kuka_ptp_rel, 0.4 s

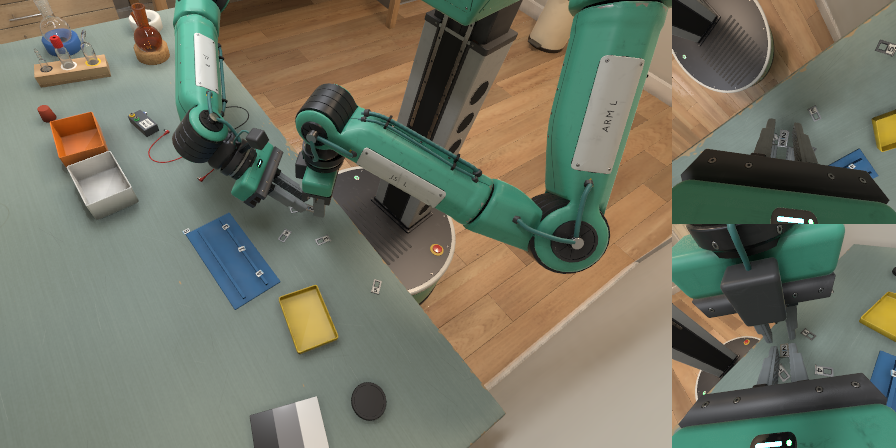R joints 45 19 -75 81 -76 67 -83, 441 86 45, -50 65 -56, 79 61 0, 15. L joints 30 30 -60 116 43 -103 13, 415 114 46, -3 1 -100, 80 60 -1, 26. Torso joints 735. Camera 731 430 631, -43 -37 -82, -75 66 9

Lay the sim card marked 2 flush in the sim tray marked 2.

R: PTP_REL {A1 -0.04, A2 -0.24, A3 0.12, A4 -0.21, A5 -0.20, A6 -0.69, A7 0.68}
R: GRIP(9.7)
L: PTP_REL {A1 -1.66, A2 2.63, A3 2.19, A4 3.56, A5 0.52, A6 -1.30, A7 3.95}
L: GRIP(29.0)
